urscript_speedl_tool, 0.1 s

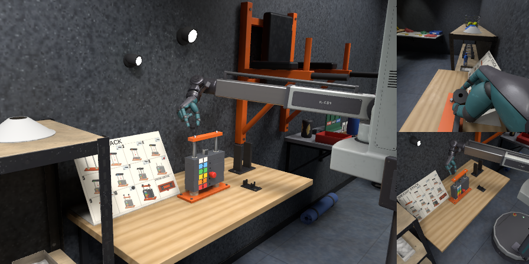R -24 265 1375, 31 82 -47, -83 0 -55, 14, tips 15 21 122, 15 68 123, 7 32 70, -8 28 65, -17 31 56. Base. Camera 586, 0 21 98, 100 -2 0

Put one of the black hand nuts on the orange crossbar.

speedl(in_tool([0.085, 0.016, 0.033, 0.21, 0.00, -0.32]), a=5)
rq_move(255)
set_thumb([0.000, 0.000, 0.000])
set_index([0.000, 0.000, 0.000])
set_middle([0.000, 0.000, 0.000])
set_ring([0.000, 0.000, 0.000])
set_little([0.000, 0.000, 0.000])
set_base([0.000, 0.000, 0.00])
